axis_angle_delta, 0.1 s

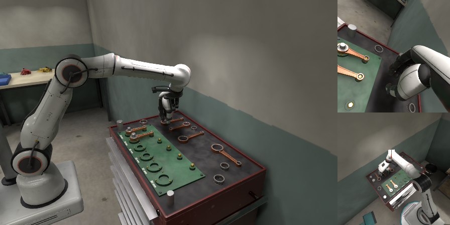R 657 55 82, -1 -1 -100, 18 98 -1, 28, tips 21 42 176, 34 91 178, 9 91 178, -14 57 94, -31 56 84. Base. Camera 197 -810 562, 44 80 -41, 87 -48 -1

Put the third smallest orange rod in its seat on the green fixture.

position: 3.9 0.1 -0.3; rotation: -0.05 0.00 1.00 5.4; gripper: 2.8; thumb: 0.0 0.0 0.0; index: 0.0 0.0 0.0; middle: 0.0 0.0 0.0; ring: 0.0 0.0 -0.1; little: 0.0 0.0 -0.1
base: 0.0 0.0 0.0
